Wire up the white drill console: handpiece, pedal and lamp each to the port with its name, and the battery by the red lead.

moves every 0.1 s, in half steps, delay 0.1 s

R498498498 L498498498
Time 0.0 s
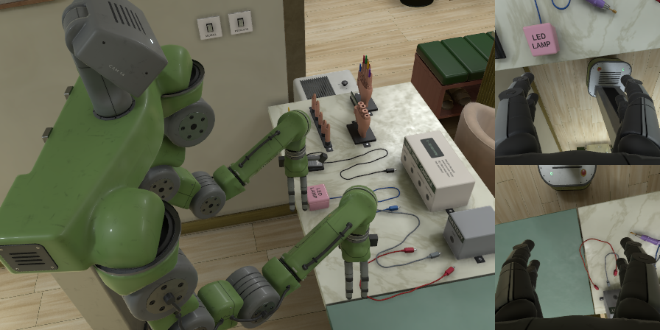C544 R540760412500600500504500600126t518426647i518574647m482574647r482426647e477713370 L512760486500600500496500400126t518574647i518426647m482426647r482574647e448716447

R498498496
R495498490 B501501502
R495500482500502500500 B502503505
R495500476500504500500 B503505508
R492500472500504500500 B503506510
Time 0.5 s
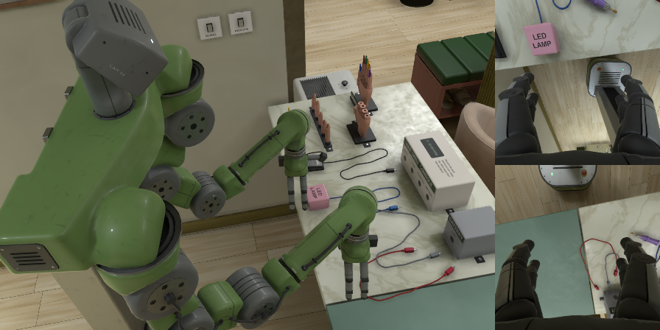C544 R540760411500600500504500600126t518426647i518574647m482574647r482426647e477713370 L512760487500600500497500400126t518574647i518426647m482426647r482574647e448716447

R490498466500506500500 B504508513
R488500461500506500500 B505509515
R489498455500506500500 B506510517
R487500449500508500500 B506511518
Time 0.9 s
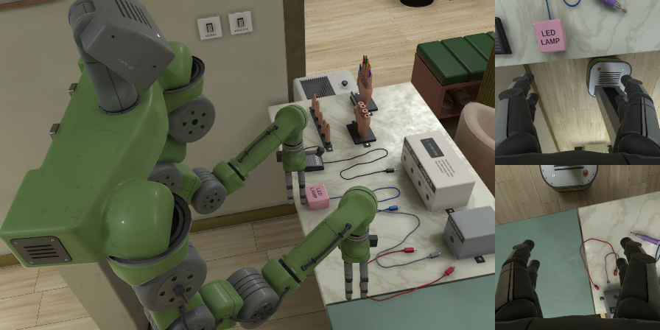C544 R540760412500600500504500600126t518426647i518574647m482574647r482426647e477715371 L510760493500600500500500400126t518574647i518426647m482426647r482574647e448716451

R487498443500508500500 B507512520
R485500439498508500500 B507513522
R485500439498510500500 B507513523
R482500437498510500500 B508514524
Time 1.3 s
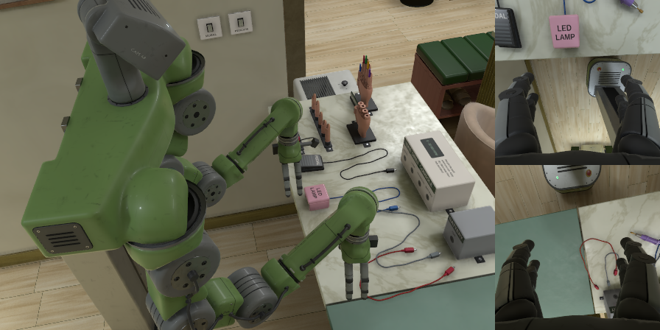C544 R540760411500600501504499600126t518426647i518574647m482574647r482426647e476716372 L508760502500600500506500400126t518574647i518426647m482426647r482574647e448716457

R482498435500510500500 B508514524
R484498433500510500500 B508515525
R484500431498510500500 B508515524
R484500433498510500500 B508515524
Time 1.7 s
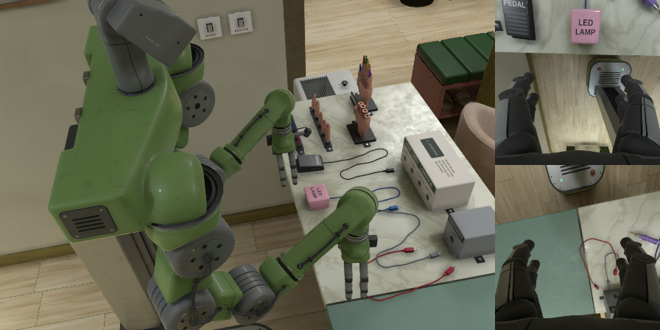C544 R540760412500600501504499600126t518426647i518574647m482574647r482426647e474718376 L503760515500600500514500401126t518574647i518426647m482426647r482574647e447716466

R484500435498510500500 B508514524
R484500437500510500500 B508513524
R485500439500508500500 B508513522
R485500441498508500500 B507513521
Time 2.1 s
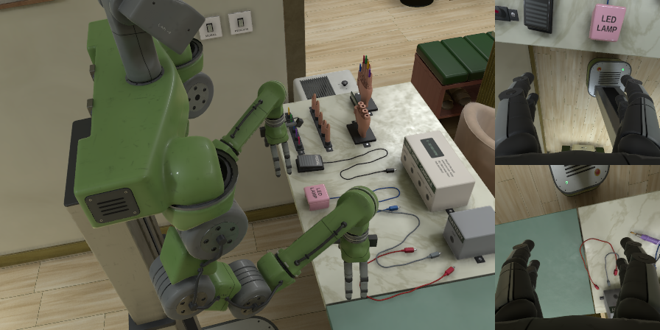C544 R540760412500600501504499600126t518426647i518574647m482574647r482426647e473718379 L499760525500600500520500402126t518574647i518426647m482426647r482574647e446716471

R487500445498508500500 B506512519
R487500453500508500500 B505510518
R488498459500506500500 B505509516
R490500461498504500500 B505508514
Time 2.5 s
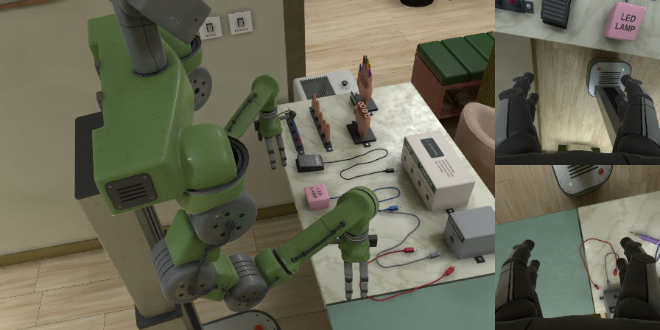C544 R540760412500600501504499600126t518426647i518574647m482574647r482426647e471718383 L494760533500600500525500403126t518574647i518426647m482426647r482574647e444716477

R492500466498504500500 B504507511
R495500474500504500500 B503505509
R495500482 B502504506
R497500488500502500500 B501502504
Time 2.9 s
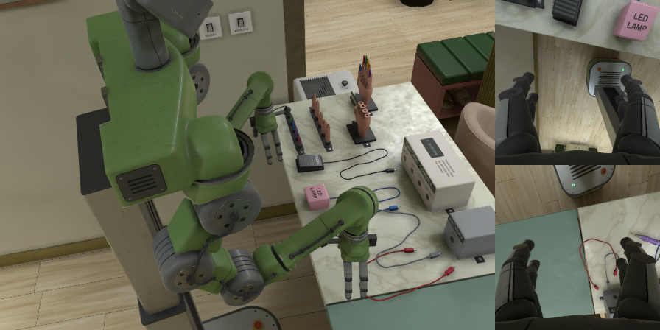C544 R540760412500600500504500600126t518426647i518574647m482574647r482426647e470718386 L491760538500600500529500404126t518574647i518426647m482426647r482574647e443716481

hold
R498498496
hold
hold
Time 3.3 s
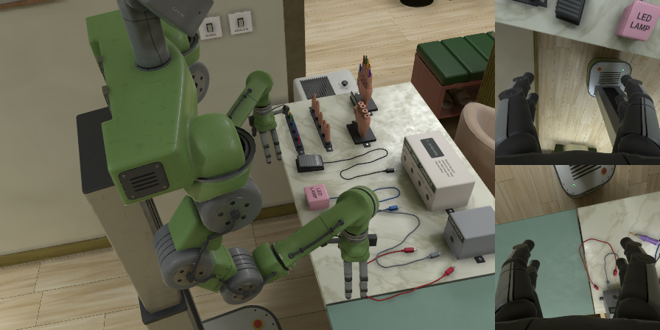C544 R540760412500600500504500600126t518426647i518574647m482574647r482426647e470718386 L491760539500600500530500404126t518574647i518426647m482426647r482574647e443716481

hold
hold
B501501502
B503505509
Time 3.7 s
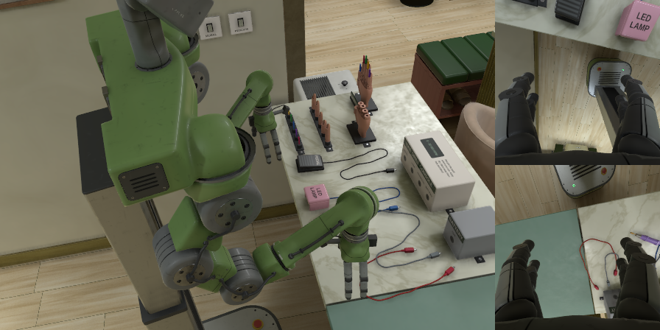C544 R540760412500600500504500600126t518426647i518574647m482574647r482426647e470718386 L491760539500600500529500404126t518574647i518426647m482426647r482574647e443716481

B507513521
B512521536
B516529549
B520536560
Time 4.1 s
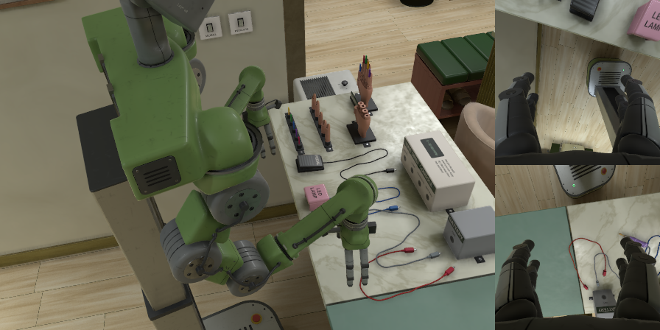C544 R542760425500600501497499600126t518426647i518574647m482574647r482426647e473718393 L484759548500600501536501407126t518574647i518426647m482426647r482574647e441716487

B522542568
B524546575
B524547578
B524547579
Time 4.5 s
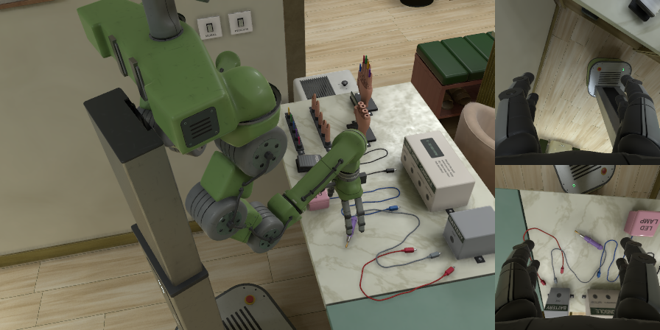C544 R543760473500600500474500597126t518426647i518574647m482574647r482426647e484718427 L459760579500600500557500418126t518574647i518426647m482426647r482574647e430716510

B523546577
B522543572
B520539564
B517533554
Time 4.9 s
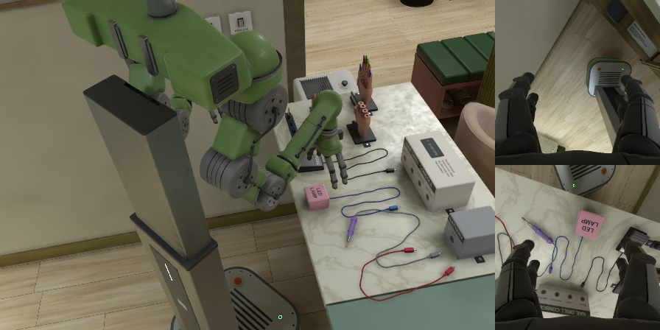C544 R536760509500600500456500590126t518426647i518574647m482574647r482426647e486718450 L432760598500600500571500430126t518574647i518426647m482426647r482574647e420716522

B514526543
B510517531
B505509516
hold
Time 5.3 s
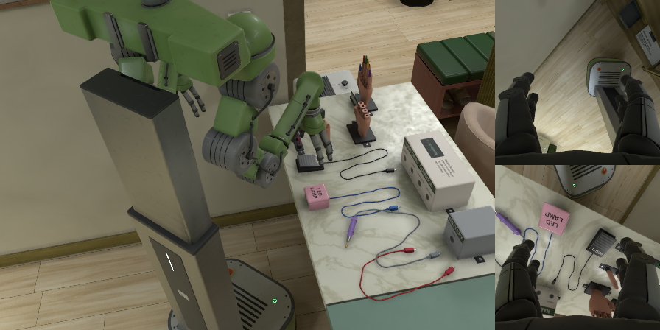C544 R527760531500600500446500584126t518426647i518574647m482574647r482426647e485718468 L415761608500600499579499438126t518574647i518426647m482426647r482574647e409716532

hold
hold
hold
hold
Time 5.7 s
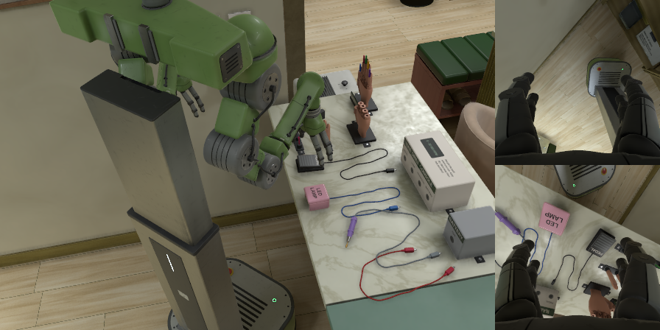C544 R528760530500600500446500584126t518426647i518574647m482574647r482426647e485718469 L415760606500600500579500438126t518574647i518426647m482426647r482574647e409716532

hold
hold
hold
hold
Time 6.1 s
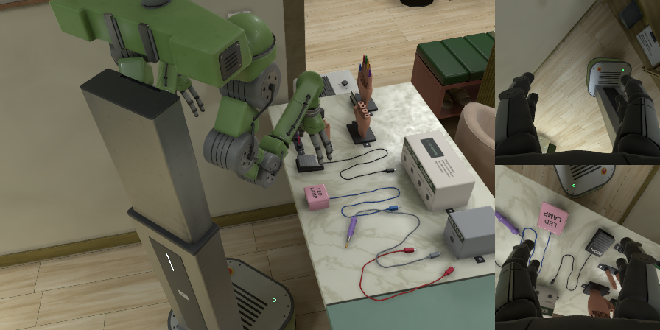C544 R527760531500600500446500584126t518426647i518574647m482574647r482426647e485718470 L415760607500600500579500438126t518574647i518426647m482426647r482574647e409716532

hold
R500504498 L500504498
R500516498e500518500 L500516500e500518500
R500534500e500534500 L500534500e500534500
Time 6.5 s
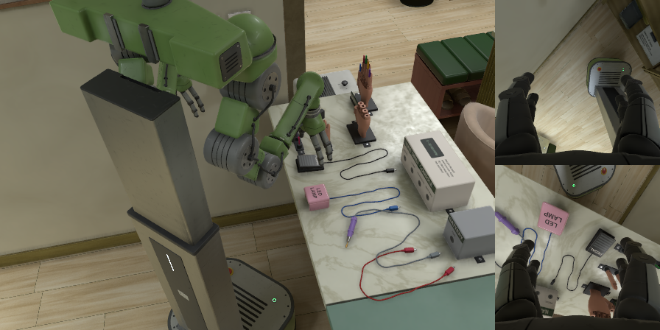C544 R528761530500600500446500584126t518426647i518574647m482574647r482426647e485718470 L415761607500600500579500438126t518574647i518426647m482426647r482574647e409716532

R498548500e500546500 L500548498e500546498
R498552500e500548498 L498552498e500548498
R500552498e500550498 L498552498e500550498
R500548496e500548500 L500548498e500548500
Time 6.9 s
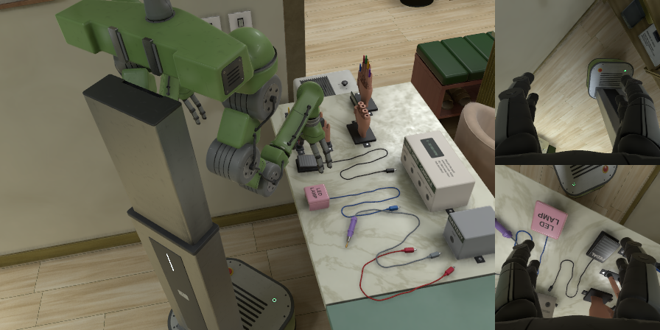C544 R528771531500600500446500584126t518426647i518574647m482574647r482426647e485726469 L415771607500600500579500438126t518574647i518426647m482426647r482574647e409724532

R500546498e500548500 L500546498e500548500
R498542498e500546500 L500542498e500546500
R498532498e500540502 L498530498e500540502
L500514498
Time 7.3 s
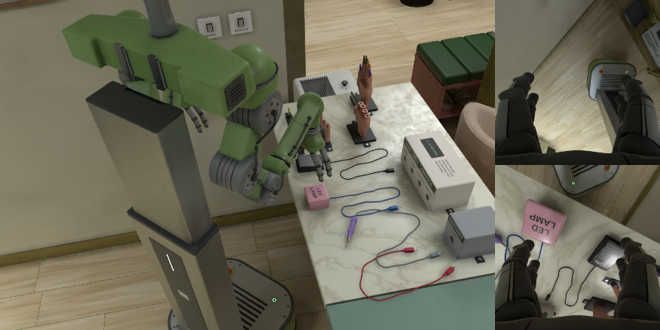C544 R528780531500600500446500584126t518426647i518574647m482574647r482426647e485736469 L415781607500600500579500438126t518574647i518426647m482426647r482574647e409734532

hold
hold
L498500498
hold
hold
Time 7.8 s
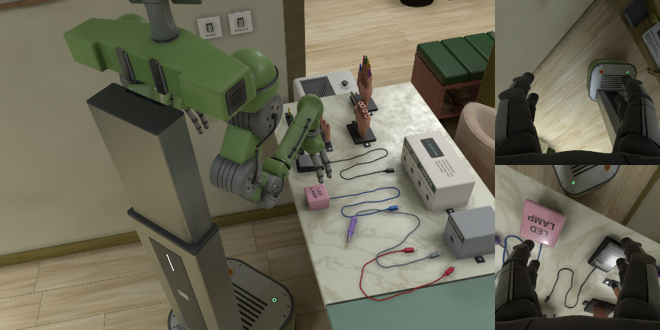C544 R527781530500600500446500584126t518426647i518574647m482574647r482426647e485739469 L415781607500600500579500438126t518574647i518426647m482426647r482574647e409737532

hold
Re502510504
R502500496t500502500i500498500m500498500r500502500
R515502481500502500500t500508500i500492500m500492500r500508500e500514500 Le500500500
R534502462500504500500t500512500i500488500m500488500r500512500
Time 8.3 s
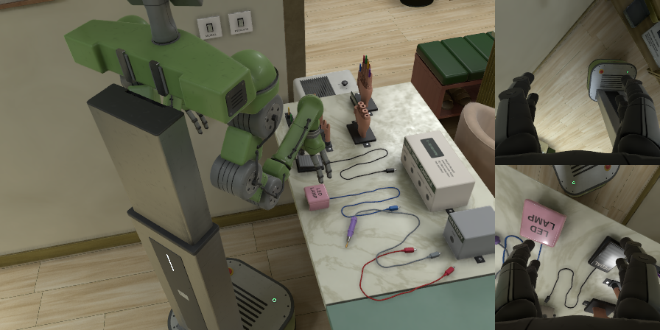C544 R528781530500600500446500584126t518428647i518572647m482572647r482428647e485740470 L415781607500600500579500438126t518574647i518426647m482426647r482574647e409737532

R553506439500506500500t500511500i500489500m500489500r500511500
R566506424500508500500t500508500i500489500m500489500r500511500
R572506418498508500500t500505500i500489500m500489500r500511500
R573506416498508500500t500505500i500489500m500489500r500511500
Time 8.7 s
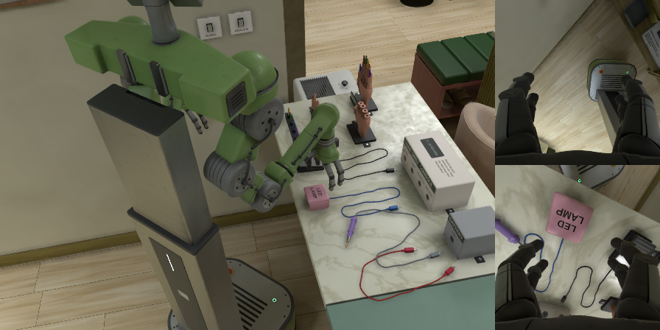C544 R539783517499600501450499587100t518442647i518557647m482557647r482443647e483741469 L415781607500600500579500438126t518574647i518426647m482426647r482574647e409737532

R576506418498508500500t500506500i500489500m500489500r500511500
R576506418498510500500t500507500i500489500m500489500r500511500
R573506416498510500500t500508500i500489500m500489500r500511500
R573508416498508498500t500509500i500489500m500489500r500511500
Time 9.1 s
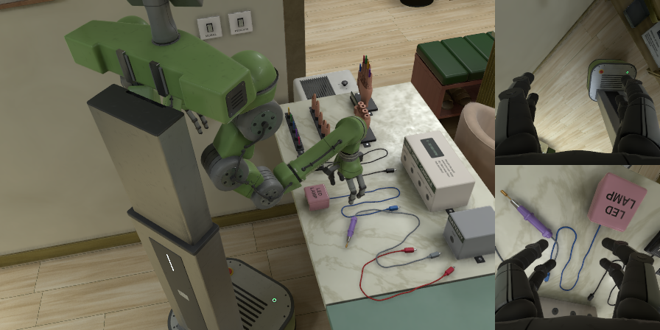C544 R555784500498600500456499590078t518449647i518543647m482543647r482457647e486741472 L415781607500600500579500438126t518574647i518426647m482426647r482574647e409737532

R574506418498508498500t500509500i500488500m500488500r500512500
R576506418498508498500t500509500i500488500m500488500r500512500
R575506416498510500500t500509500i500487500m500487500r500513500
R575506416498510500500t500512499i500494499m500494499r500506499
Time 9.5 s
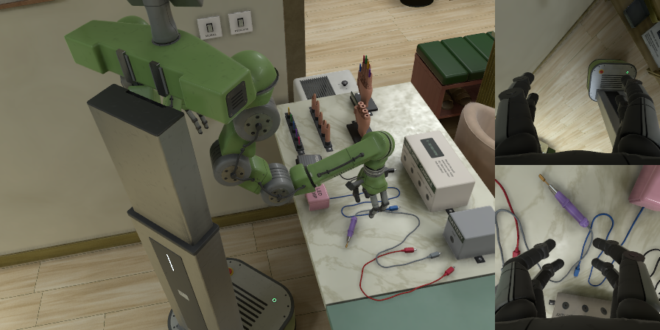C544 R570786484498600500461499592053t518461647i518530647m482530647r482471647e495740473 L415781607500600500579500438126t518574647i518426647m482426647r482574647e409737532

R574506418498508498500t500512499i500494499m500494499r500506499
R574506418498508498500t500512500i500496500m500496500
R574504418498508498500t500505499i500490498m500490498r500511498
R574504418498508498500t500501500i500499500m500499500r500501500
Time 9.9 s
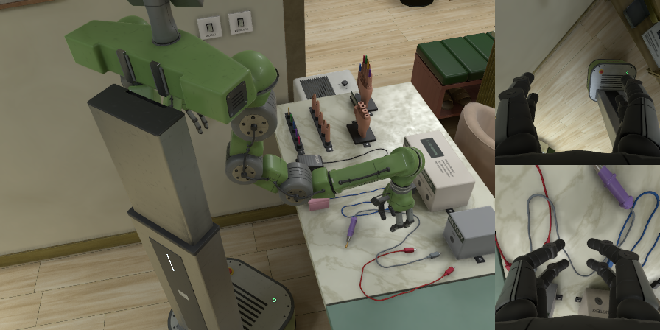C544 R587787464497600500468499595028t518476646i518520646m482520646r482480646e513738470 L415781607500600500579500438126t518574647i518426647m482426647r482574647e409737532

R574514420498508500500t500501500i500499500m500499500r500500501
R570524422500510500500t500512497i500486495m500486495r500513495
R557530437500508498500t500501500i500502500m500502500r500499500
R541530454498506498500t500500501r500496501
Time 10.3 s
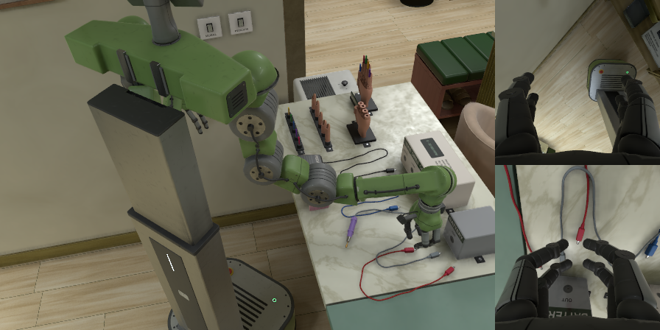C544 R600791450496600500473499596014t518482645i518513644m482513644r482487644e525736465 L415781607500600500579500438126t518574647i518426647m482426647r482574647e409737532

R525524473i500509503m500509503
R513512485
R504504494
hold
